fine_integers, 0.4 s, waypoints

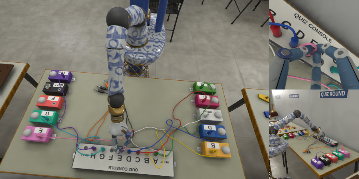R 769 -32 93, 75 12 -65, 15 -99 -1, 5, tips 0 -12 145, 11 4 146, -1 8 143. Base. Camera 857 22 844, -49 -1 -87, -7 100 3
76922,-3189,9280,-27862,-2066,-12777,459,0,-1160,14534,1079,437,14621,-84,761,14259,0,0,0

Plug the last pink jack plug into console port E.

76511,-3772,9896,-27943,-2087,-12645,3449,0,-2379,14604,2078,1244,14668,-2209,1171,14647,-3,-6,-2
